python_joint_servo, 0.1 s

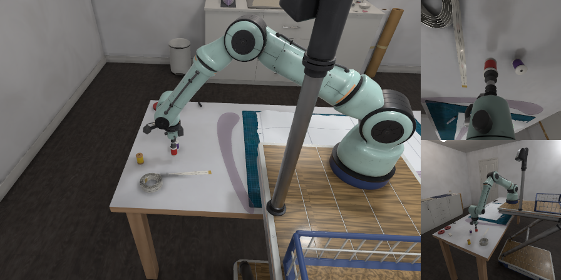R joints -72 62 8 83 -12 35 144, 464 545 79, 0 0 -100, 85 53 0, 0. Camera -341 374 818, 76 2 -65, 5 -100 2
arm.servo_j([-1.262, 1.091, 0.140, 1.454, -0.216, 0.611, 2.521])
arm.gripper.move(0.000)

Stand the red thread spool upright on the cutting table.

arm.servo_j([-1.198, 1.080, 0.175, 1.394, -0.241, 0.691, 2.486])
